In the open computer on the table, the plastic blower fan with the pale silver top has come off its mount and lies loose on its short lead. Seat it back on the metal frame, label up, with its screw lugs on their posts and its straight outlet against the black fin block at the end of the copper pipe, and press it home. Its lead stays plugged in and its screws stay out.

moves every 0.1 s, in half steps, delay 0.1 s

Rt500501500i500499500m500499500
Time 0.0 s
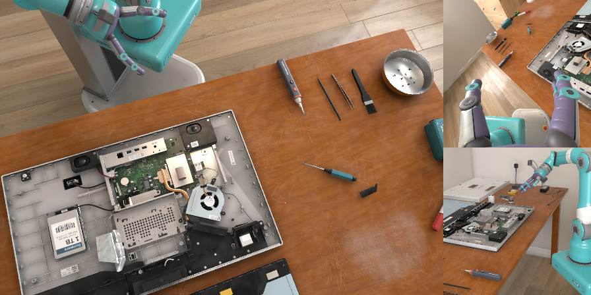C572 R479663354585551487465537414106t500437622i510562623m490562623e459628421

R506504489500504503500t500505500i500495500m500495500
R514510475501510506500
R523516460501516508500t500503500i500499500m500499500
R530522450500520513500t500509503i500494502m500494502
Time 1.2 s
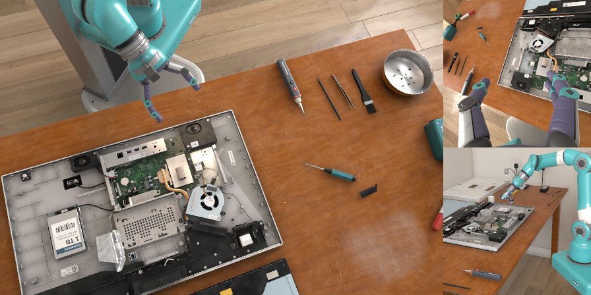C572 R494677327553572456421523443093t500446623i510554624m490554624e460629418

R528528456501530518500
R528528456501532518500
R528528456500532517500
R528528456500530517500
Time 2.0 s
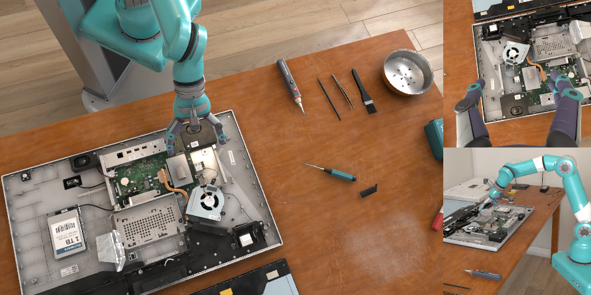C572 R505689309512581443402501481100t500442622i510557623m490557623e471633400

R527542450500532517500
R529546449500530517500
R527550450500528517500
R523552452501524516500
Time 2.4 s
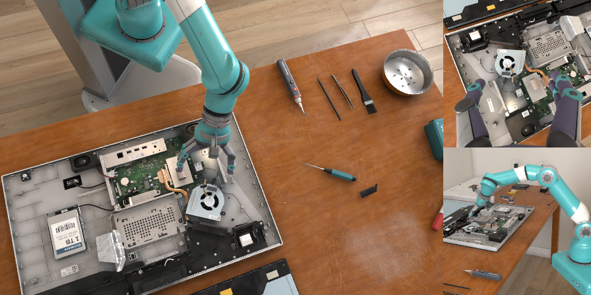C572 R511699297485581444401487507100t500442622i510557623m490557623e483643386

R517550460500518510500
R510544470
R504534481499502502500
R501524488
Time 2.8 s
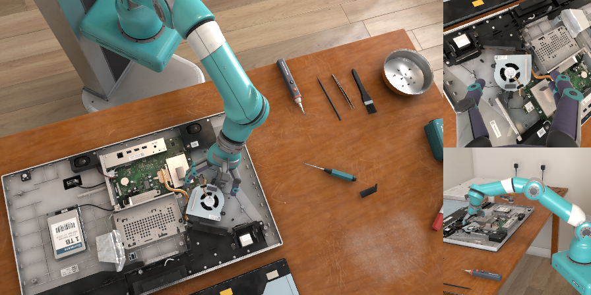C572 R514710289474580446403480517100t500442622i510557623m490557623e493657375

R500514493
R500506497
R498502499
hold
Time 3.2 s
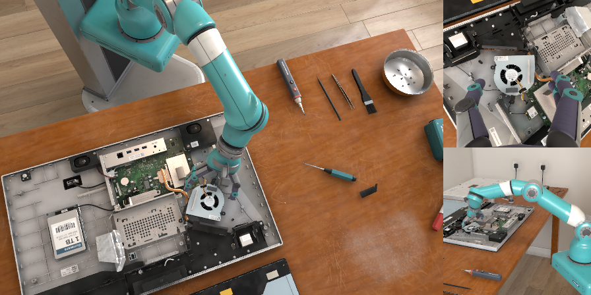C572 R514713288474580446404480517100t500442622i510557623m490557623e493660373

hold
R500500500t500501500i500499500m500499500
R501508496t500502500
R499516492i500499500m500499500
R497522490
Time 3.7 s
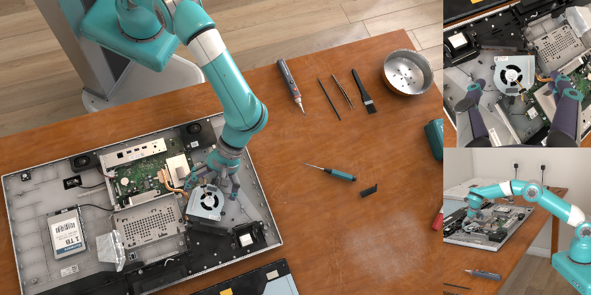C572 R514713287474580446404480517099t500443622i510556623m490556623e494660373

R497526490
R499528492
R499528494
R500524497
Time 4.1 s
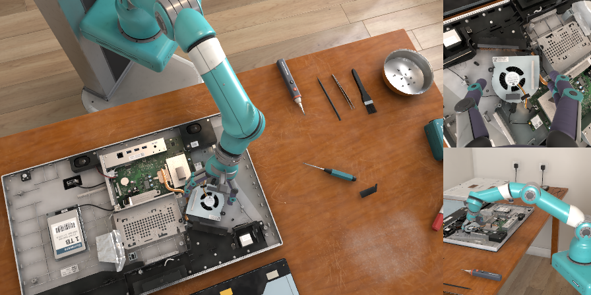C572 R514719285474580446404480517097t500444622i510555623m490555623e494663371

R500518500
R500510500
R500506500
hold
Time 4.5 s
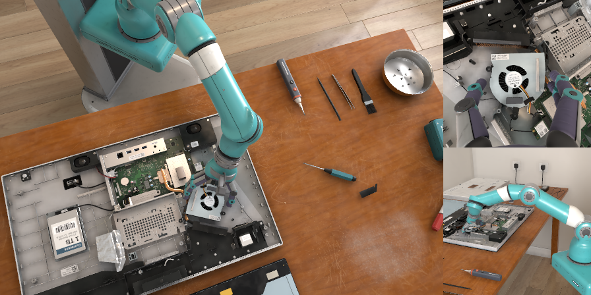C572 R514723285474580446404480517097t500444622i510555623m490555623e494664370

hold
hold
Rt500508500m500488501
Rm500476503
Rt500508500m500476502
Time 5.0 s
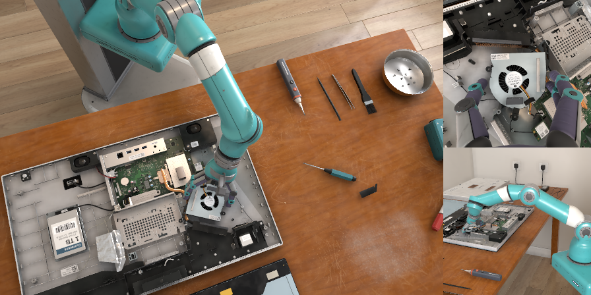C572 R514723285474580446404480517090t500448623i510555623m490550624e494664370

Rt500508500m500476500
Rt500509500m500476499
Rt500511500m500476499
Rt500513500
Rt500517500
Rt500520500
Rt500524500
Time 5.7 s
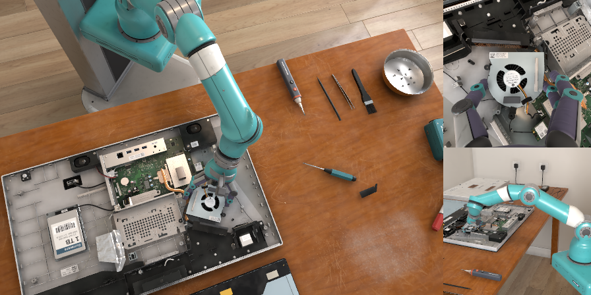C572 R514723285474580446404480518085t500450621i510555623m490544625e494664370

hold
hold
R500494500500500497500
R500486500499500492500
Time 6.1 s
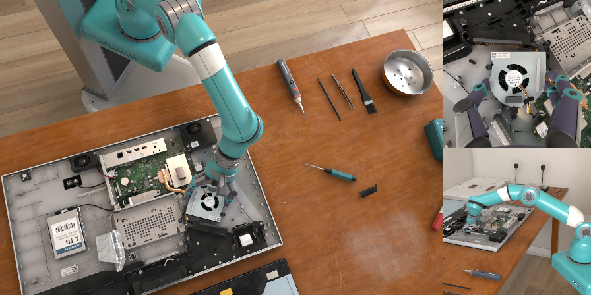C572 R514723285474580446403480517083t500453622i510555623m490546625e494664370

R501480498498500489500
R504480498498498486500
R508484496498498486500
R512488494498498486500
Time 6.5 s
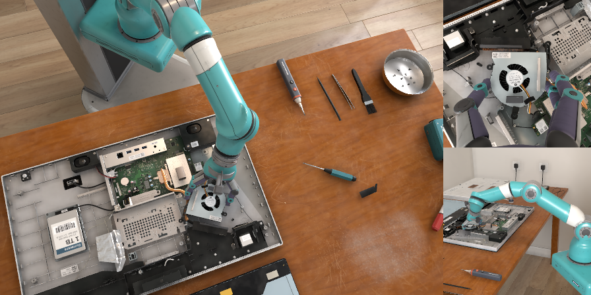C572 R515719285482581445402489517083t500454622i510555623m490547625e492661371

R516498492
R517504490499496494500
R513510492
R508508493500498500500
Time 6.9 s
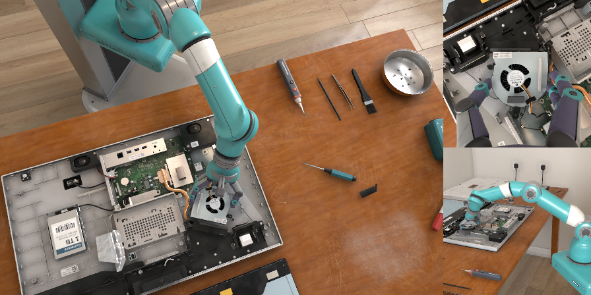C572 R518719283487582444401495515082t500456623i510555623m490549625e492662371

R505506496
R501504498
hold
hold
R504500498497504500500
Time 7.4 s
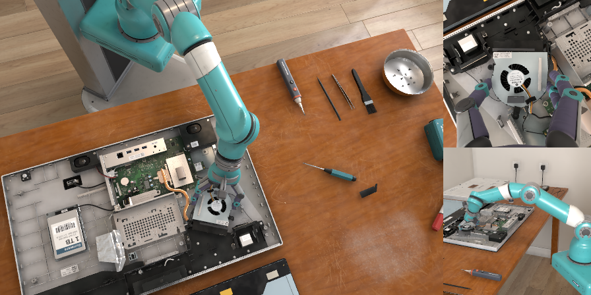C572 R519720282487582444401495514082t500456623i510555623m490549625e493663370

R510500497493508500500
R510504497
R504508498
R501512498
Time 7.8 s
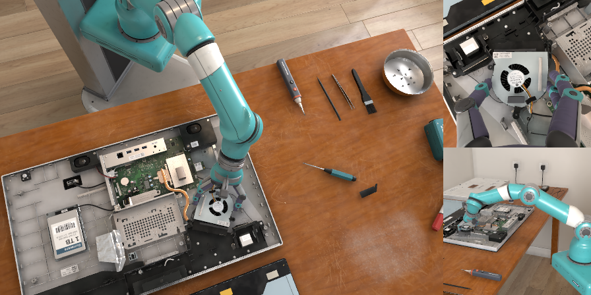C572 R520721282486580442402495518082t500456623i510555623m490549625e494665370

R500512500
R502512501
R501514498
R501514498
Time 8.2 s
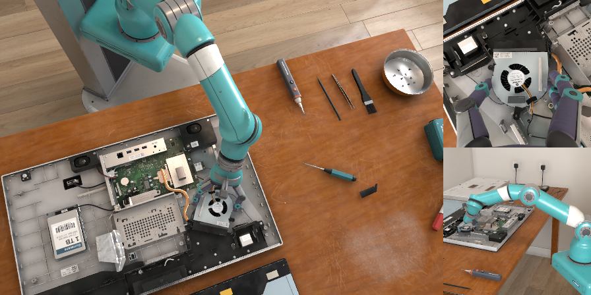C572 R520722281486580441402496518082t500456622i510555623m490550625e494665370

R500516497
hold
hold
R501508498
R501502498
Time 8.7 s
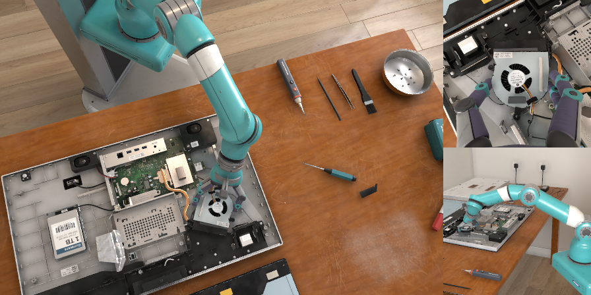C572 R520722281486580441402496518082t500457622i510555623m490550624e494665369

R501498498
R500496500
R500496500
hold
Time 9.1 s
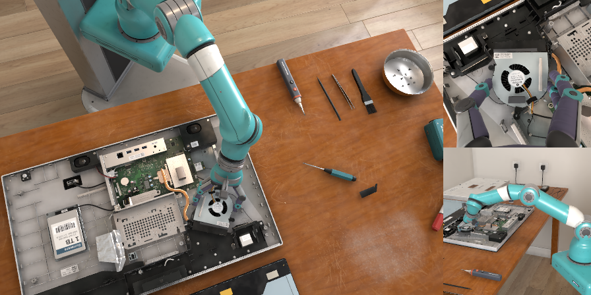C572 R520722281486580442402495518082t500457622i510555623m490550625e494665369

hold
R501500498t500499500m500485501
R501502498t500501500m500500501
Rt500499500i500502500m500501500
Rt500498500i500503500m500503500
R499494502t500496500i500504500m500503500
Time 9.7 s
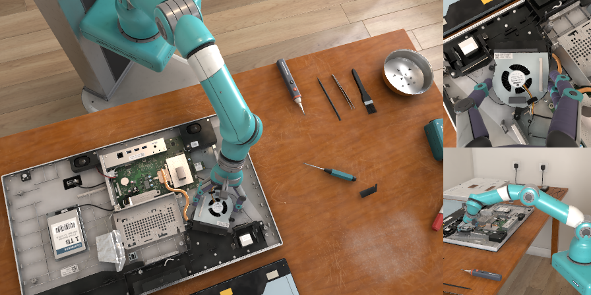C572 R520722281486580442402496518085t500455622i510557623m490553624e494665369

R498484506i500501500
R495472514t500493500i500498500
R493460520502500501500t500493500i500496500m500500499
R489450524503500500500t500493500
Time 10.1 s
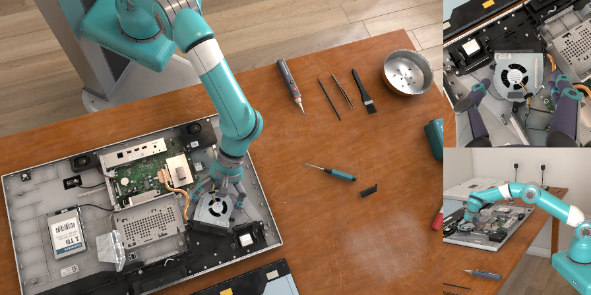C572 R519717283486580442402495518093t500449622i510557623m490555624e493663371

R487444530503500500500i500499500
R485442534504500501500m500501499
R486444535506502499500t500499500
R487452530
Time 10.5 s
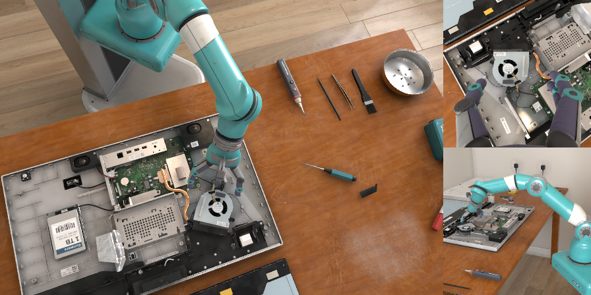C572 R516705290486581444402495518097t500444622i510556623m490555623e490654376

R489462524503500500500
R492472517503500500500
R494482511
hold
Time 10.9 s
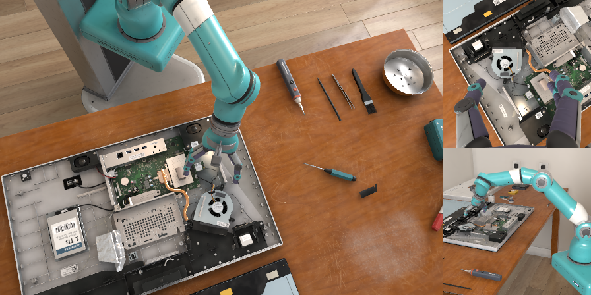C572 R514698295486583446402496518098t500443622i510556623m490555623e487648381

hold
hold
hold
hold
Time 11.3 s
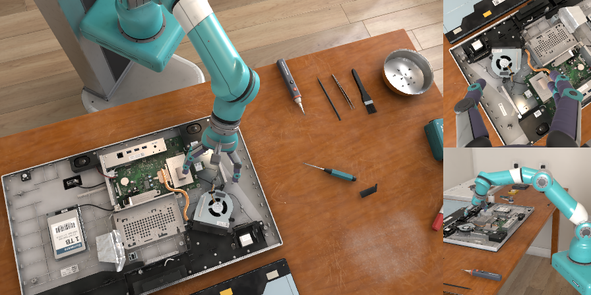C572 R514697295486583446402495518098t500443622i510556623m490555623e487648381

hold
hold
hold
hold
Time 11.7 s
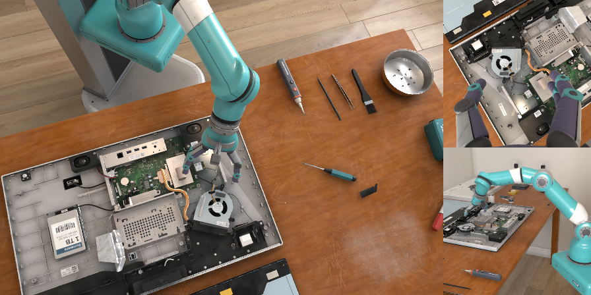C572 R514697295486583446402495518098t500443622i510556623m490555623e487648381

done
